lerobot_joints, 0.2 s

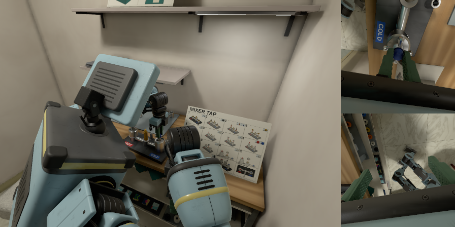R joints 156 72 -82 135 -52 110 -59, 300 -302 218, 0 0 -100, -77 -63 0, 110. L joints 133 26 -82 108 -76 99 21, 442 73 141, 0 0 -100, 89 46 0, 18. Torso joints 337. Base. Camera 99 -544 687, 48 72 -51, 84 -55 1
{"right_j1.pos": 156.3, "right_j2.pos": 72.1, "right_j3.pos": -82.3, "right_j4.pos": 134.8, "right_j5.pos": -52.1, "right_j6.pos": 109.7, "right_j7.pos": -59.0, "right_grip.pos": 100, "left_j1.pos": 133.3, "left_j2.pos": 25.8, "left_j3.pos": -82.0, "left_j4.pos": 108.1, "left_j5.pos": -76.1, "left_j6.pos": 99.1, "left_j7.pos": 21.2, "left_grip.pos": 17, "t1.pos": 336.8, "forward.pos": 0.0, "left.pos": 0.0, "turn_left.pos": 0.0}

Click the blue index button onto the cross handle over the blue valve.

{"right_j1.pos": 156.3, "right_j2.pos": 72.2, "right_j3.pos": -82.3, "right_j4.pos": 134.9, "right_j5.pos": -52.1, "right_j6.pos": 109.6, "right_j7.pos": -59.0, "right_grip.pos": 100, "left_j1.pos": 133.6, "left_j2.pos": 25.9, "left_j3.pos": -81.7, "left_j4.pos": 108.0, "left_j5.pos": -75.7, "left_j6.pos": 99.4, "left_j7.pos": 21.1, "left_grip.pos": 29, "t1.pos": 337.1, "forward.pos": -0.1, "left.pos": 0.1, "turn_left.pos": 0.0}
